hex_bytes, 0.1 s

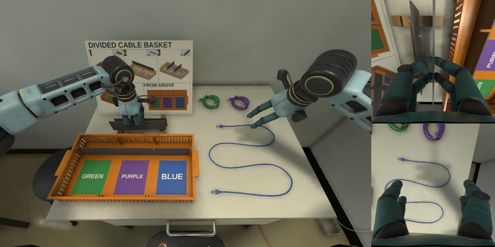R 277 394 337, 4 94 33, 98 -9 16, 112, tips 19 -66 131, 19 66 131, -19 66 131, -19 -66 131. L -185 482 385, 0 100 1, 1 1 -100, 0, tips 19 7 130, 19 -5 131, -19 -5 131, -19 7 131. Base. Head 0 52. Camera 1321, 0 79 62, 100 0 0

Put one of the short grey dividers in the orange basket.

8008008008008008000008008008008008008008008008008008008007F28137268038017C8FFF800800800800800800800800800800800800800800800800800
